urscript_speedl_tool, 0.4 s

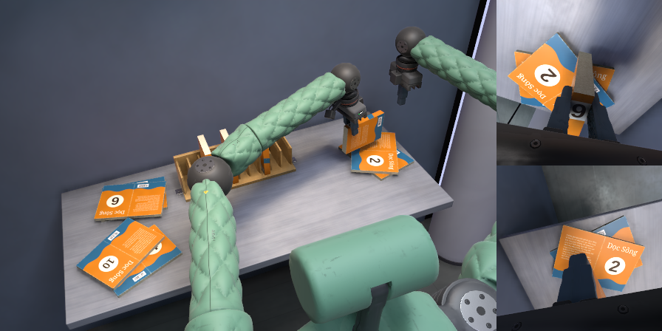R 433 886 1291, 0 100 0, 32 0 -95, 0. L 263 930 1212, 18 98 11, -50 0 87, 20. Base. Camera 1067, -5 66 75, 100 8 0

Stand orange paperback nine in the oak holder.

speedl(in_tool([-0.002, -0.001, -0.001, 0.00, 0.00, 0.00]), a=5) # right
rq_move(255) # right
speedl(in_tool([0.167, -0.042, -0.083, 0.29, 0.11, 1.55]), a=5) # left
rq_move(223) # left
set_base([0.000, 0.000, 0.000])
